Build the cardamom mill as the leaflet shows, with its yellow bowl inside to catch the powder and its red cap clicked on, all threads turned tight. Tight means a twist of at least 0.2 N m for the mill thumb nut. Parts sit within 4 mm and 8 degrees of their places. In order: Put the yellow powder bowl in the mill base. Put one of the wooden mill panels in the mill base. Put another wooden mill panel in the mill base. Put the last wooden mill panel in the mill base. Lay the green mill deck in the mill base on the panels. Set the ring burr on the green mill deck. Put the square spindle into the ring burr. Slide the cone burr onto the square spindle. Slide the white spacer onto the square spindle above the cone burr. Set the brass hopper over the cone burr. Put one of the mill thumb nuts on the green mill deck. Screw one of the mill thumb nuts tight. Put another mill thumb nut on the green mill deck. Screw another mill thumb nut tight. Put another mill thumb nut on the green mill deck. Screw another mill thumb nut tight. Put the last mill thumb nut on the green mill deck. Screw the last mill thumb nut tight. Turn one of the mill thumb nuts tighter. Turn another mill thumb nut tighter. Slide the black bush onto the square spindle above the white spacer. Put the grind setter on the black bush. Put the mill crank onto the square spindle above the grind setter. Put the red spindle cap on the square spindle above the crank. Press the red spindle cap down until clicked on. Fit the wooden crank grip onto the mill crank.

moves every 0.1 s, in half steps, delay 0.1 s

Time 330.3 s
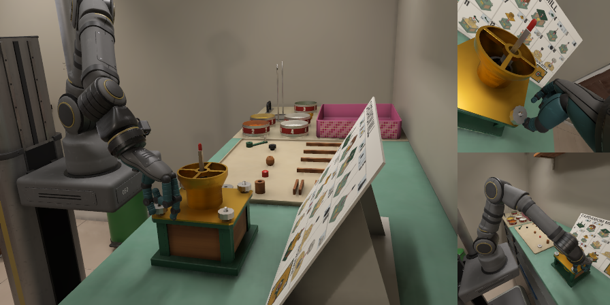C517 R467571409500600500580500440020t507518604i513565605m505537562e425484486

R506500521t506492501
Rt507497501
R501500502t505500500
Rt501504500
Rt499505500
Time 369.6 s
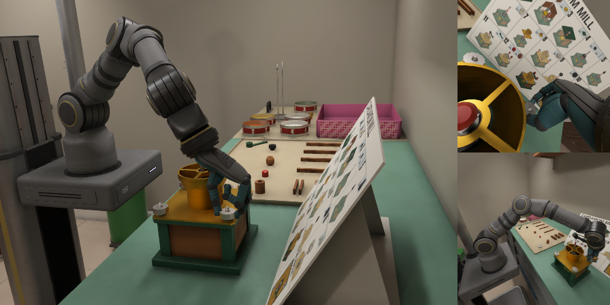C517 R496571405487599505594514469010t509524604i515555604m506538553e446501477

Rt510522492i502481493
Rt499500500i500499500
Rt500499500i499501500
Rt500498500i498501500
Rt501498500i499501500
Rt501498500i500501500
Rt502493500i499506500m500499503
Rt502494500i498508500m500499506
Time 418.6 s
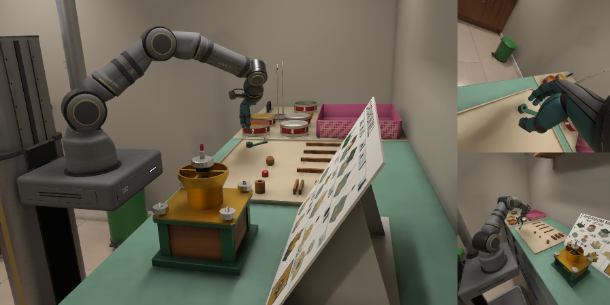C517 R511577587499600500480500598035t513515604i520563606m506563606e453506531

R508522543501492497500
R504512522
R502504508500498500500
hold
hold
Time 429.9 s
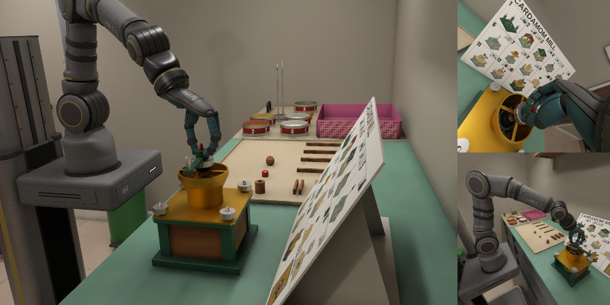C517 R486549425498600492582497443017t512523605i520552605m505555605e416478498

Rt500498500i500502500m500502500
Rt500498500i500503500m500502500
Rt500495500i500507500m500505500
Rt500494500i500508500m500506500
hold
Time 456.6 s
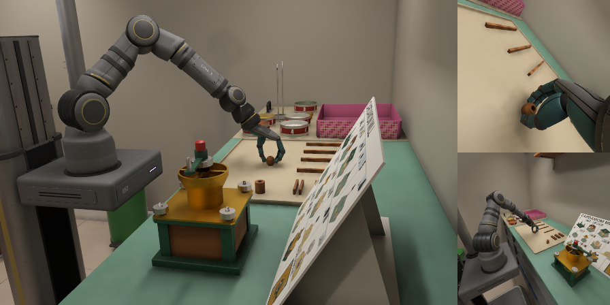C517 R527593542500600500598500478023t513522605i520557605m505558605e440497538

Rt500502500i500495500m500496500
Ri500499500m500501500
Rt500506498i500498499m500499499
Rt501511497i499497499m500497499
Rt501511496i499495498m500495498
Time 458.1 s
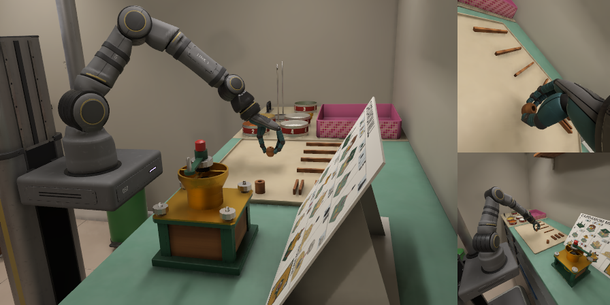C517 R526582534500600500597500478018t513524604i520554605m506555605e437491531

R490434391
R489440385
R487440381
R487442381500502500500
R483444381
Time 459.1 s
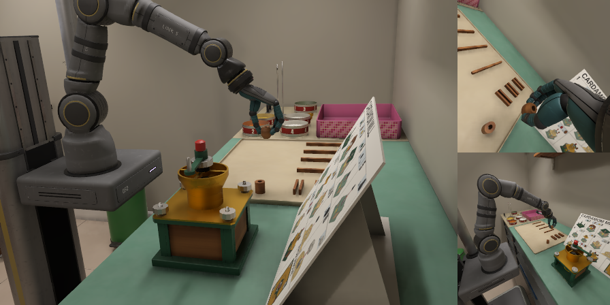C517 R520556485501600501597499476018t513524604i520554605m506555605e423479504

R461452383500502500500
R458454385
R456454386
R452454386
R446456388
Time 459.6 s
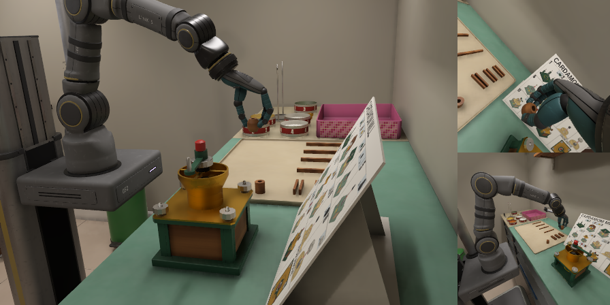C517 R511545458501600501597499476018t513524604i520554605m506555605e419478499

R442460388
R440464389
R438468390499502503500
R435472392
R434484395500502500500
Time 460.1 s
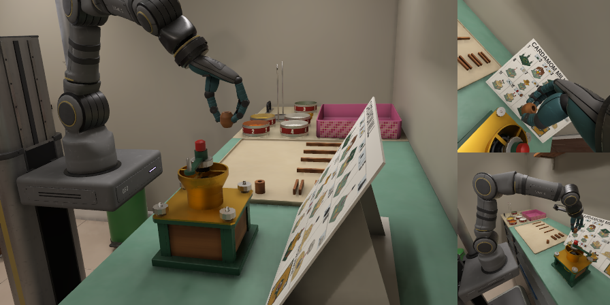C517 R496535430500600500597500475018t513524604i520554605m506555605e420479494

R434498399
R443508412
R453514428
R464518446
R475518463
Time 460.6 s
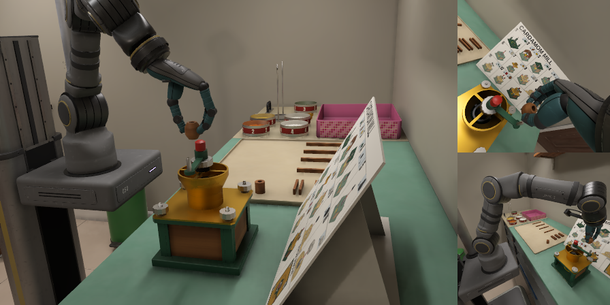C517 R482535409501600501597500475018t513524604i520554605m506555605e423483484

R487512482
R496506493
hold
hold
Rt502510497i499495499
hold
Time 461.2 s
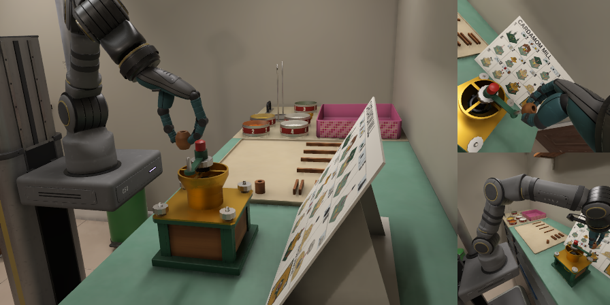C517 R480538406501600501597500475018t513524604i520554605m506555605e423484481

hold
hold
R501500502
hold
hold
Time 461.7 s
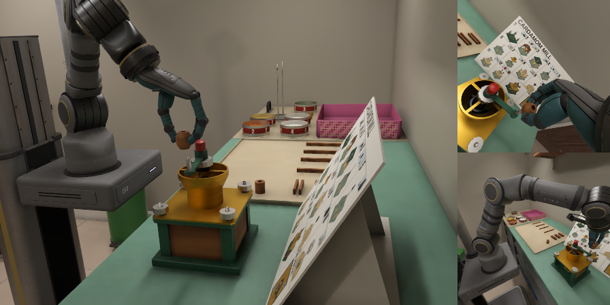C517 R480538406501600500597500475018t514524604i520554605m506555605e423484481

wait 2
R502504499
R502508499
R504510498501500497500
R504510498
R504512498503500496500
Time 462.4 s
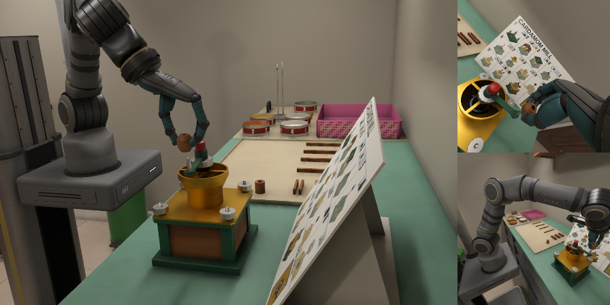C517 R480539406501600501597499475018t514524604i520554605m506555605e423484481

R504512498
R502512499
R503512501
R501512502
R503512501
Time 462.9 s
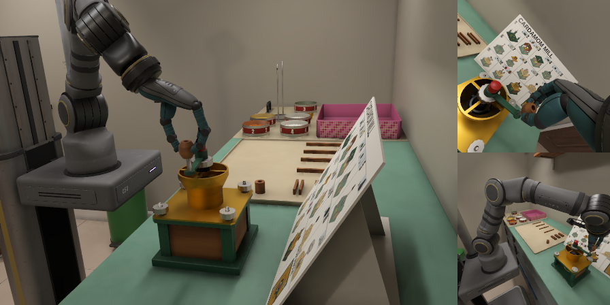C517 R481542406502600502597498474018t514524604i520554605m506555605e424485480

R500510500
R500512500
R500512500
R500512500t500510497
R498510501
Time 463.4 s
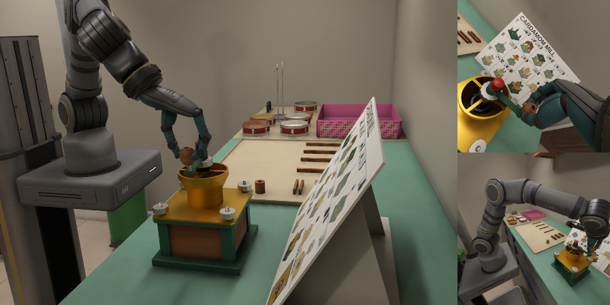C517 R481545406503600502597498475018t514524604i520554605m506555605e424485480

R496510502
R496510502
R498510501
R500508500
hold
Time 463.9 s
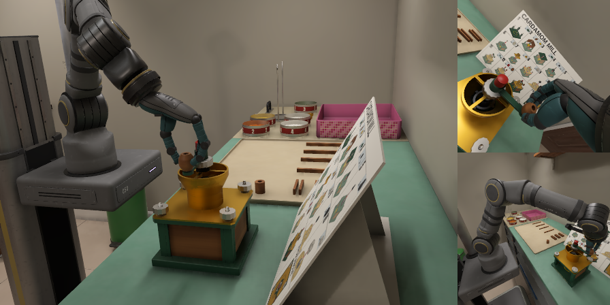C517 R480547406502600502597498475018t513524604i520554605m506555605e424485480

hold
hold
Rt500505499i500497499m500497499
Rt501500500i500499500m500499500
Rt500499500i500501500m500501500
Rt500499500i500502500m500502500
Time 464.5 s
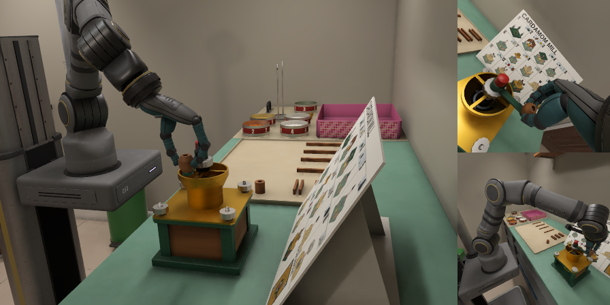C517 R480548406502600502597498475019t513523604i520554605m506556605e424485480

Rt500498500i500503500m500503500
Rt500498500i500503500m500503500
Rt500495500i500506500m500505500
hold
hold
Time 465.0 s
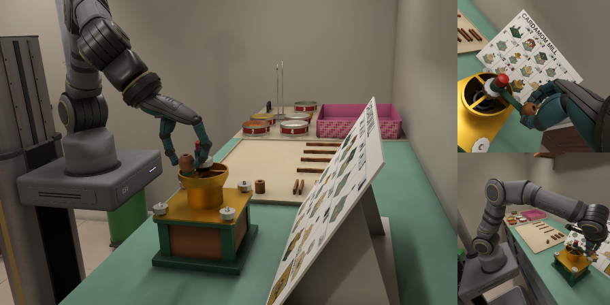C517 R480548406502600502597498475028t513519604i520560605m506560605e424485480

hold
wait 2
R500488500
R500476500t500497500i500503500m500502500
R498460501t500491500i500508500m500508500
R497450504t500486500i500513500m500513500
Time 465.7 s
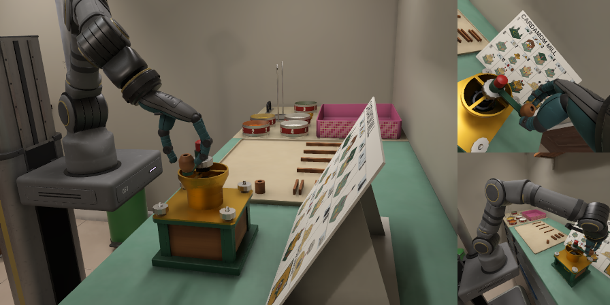C517 R480546406503600502597498475033t513517604i520562605m506563605e423485480

R490438512498500501500t500483500i500516500m500517500
R484432521t500482499i500518499m500518500
R478436527499500503500t500485499m500515500
R478446527499500503500t500490499
R479460526499500503500i500504499
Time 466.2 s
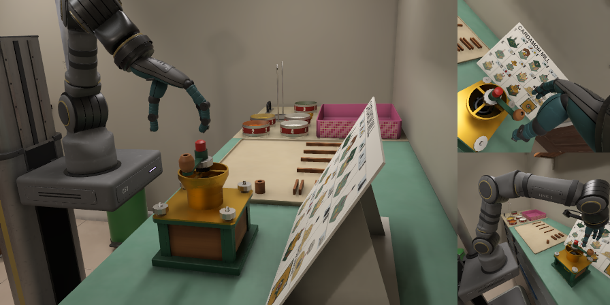C517 R477532410502600501597498474078t513494604i520585605m506585605e420482485

R482472522499500503500
R489484514499500503500
R496494506
hold
hold
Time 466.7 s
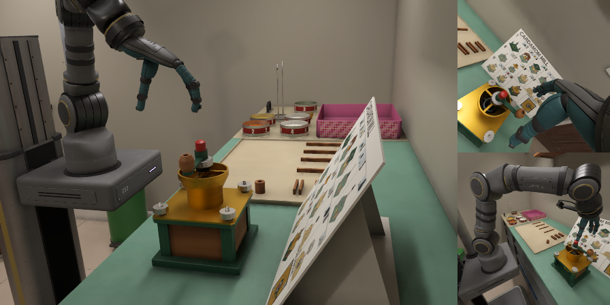C517 R474526414500600500597500474080t513490603i521589604m506589605e416480489

hold
hold
hold
hold
hold
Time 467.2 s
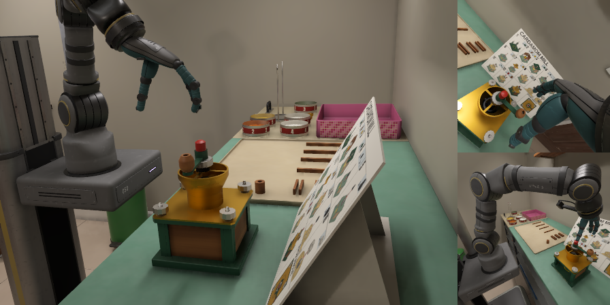C517 R474526414500600500597500474080t513489603i521589604m506589605e416480489

hold
hold
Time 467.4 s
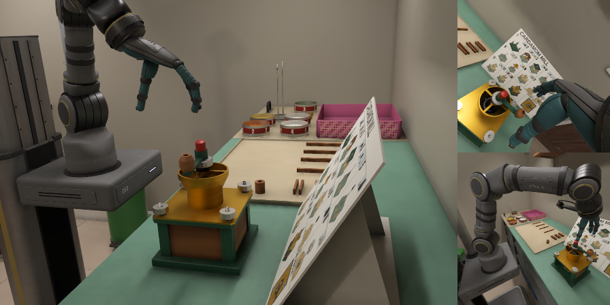C517 R474526414500600500597500474080t513489603i521589604m506589605e416480489

hold
hold
hold
hold
hold
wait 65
done
